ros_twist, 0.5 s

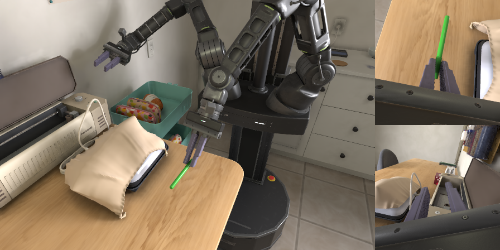R 316 -570 251, 99 13 -8, 15 -91 39, 33. L 520 -87 102, 57 -12 -82, -4 -99 12, 11. Camera 1019 138 620, -74 -35 -57, -43 91 0

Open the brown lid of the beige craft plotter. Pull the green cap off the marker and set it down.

right_twist: {linear: {x: 0.029, y: 0.129, z: -0.002}, angular: {x: -0.46, y: 0.09, z: 0.51}}
right_gripper: {position: 0.037}
left_twist: {linear: {x: 0.006, y: -0.072, z: 0.035}, angular: {x: -0.04, y: -0.17, z: -0.67}}
left_gripper: {position: 0.000}
